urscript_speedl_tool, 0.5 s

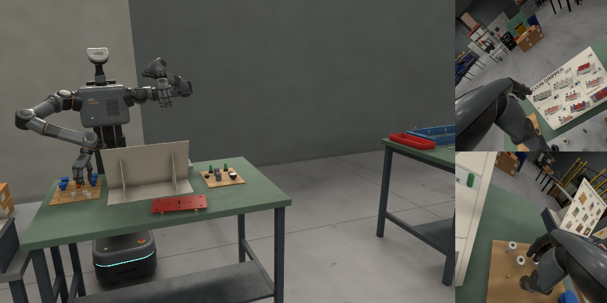R -752 617 1606, 1 100 0, -31 0 -95, 39, tips 17 19 124, 26 74 125, 6 74 125, -13 40 67. L -365 266 1817, 0 100 0, -34 0 94, 96, tips 17 13 122, 29 -106 123, 6 -107 125, -18 -107 121. Base. Camera 692, -1 29 96, 100 4 0

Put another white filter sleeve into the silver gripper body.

speedl(in_tool([-0.053, 0.103, 0.039, 0.00, 0.00, 0.38]), a=5) # right
rq_move(153) # right
set_thumb([0.000, 0.000, 0.000]) # right
set_index([0.000, 0.000, 0.000]) # right
set_middle([0.000, 0.000, 0.000]) # right
set_ring([0.000, 0.000, 0.000]) # right
speedl(in_tool([0.000, 0.000, 0.000, 0.00, 0.00, 0.00]), a=5) # left
rq_move(0) # left
set_thumb([0.000, 0.000, 0.000]) # left
set_index([0.000, 0.000, 0.000]) # left
set_middle([0.000, 0.000, 0.000]) # left
set_ring([0.000, 0.000, 0.000]) # left
set_base([0.000, 0.000, 0.000])
